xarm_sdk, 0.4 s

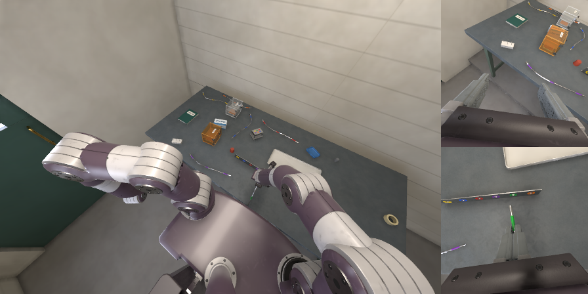R 386 40 109, 37 3 -93, 8 -100 0, 4. L 93 481 216, 66 40 -64, 51 -86 -2, 94. Base. Camera -2 44 907, 46 32 -83, 58 -81 0
right.set_servo_cartesian([385.5, 39.8, 108.7, -179.8, -21.7, 4.5])
right.set_gripper_position(40)
left.set_servo_cartesian([92.7, 481.2, 215.9, -178.5, -50.4, 29.4])
left.set_gripper_position(850)
base.move(0.0, 0.0, 0.0)

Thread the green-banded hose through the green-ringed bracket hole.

right.set_servo_cartesian([400.4, 39.6, 59.9, -179.6, -22.1, 2.5])
right.set_gripper_position(0)
left.set_servo_cartesian([93.1, 481.3, 215.8, -178.4, -50.4, 29.3])
base.move(-0.1, -0.1, 0.0)
